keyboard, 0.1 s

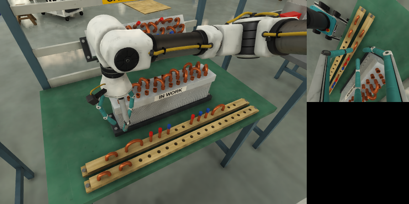R -94 456 361, -1 100 0, -45 0 89, 38, tips 0 -25 200, 22 13 200, -22 12 200. Base. Camera 620, 2 70 71, 100 -2 0

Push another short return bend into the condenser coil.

> a1 f17 s12 x1
